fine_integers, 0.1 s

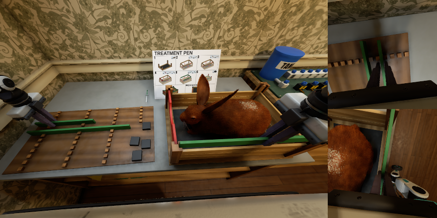R 290 -371 976, -1 1 -100, -100 0 1, 9. L 505 586 833, 0 0 -100, 100 3 0, 15. Base. Head -3 50. Camera 147 -4 1340, 64 -3 -76, -5 -100 0
28983,-37068,97636,-22203,22212,146,929,50542,58570,83333,21910,22491,16,1529,0,0,0,-532,8710

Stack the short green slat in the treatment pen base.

28983,-37069,97036,-22198,22209,163,30,50540,58566,83335,21912,22490,17,29,-25,1,1,-515,8690
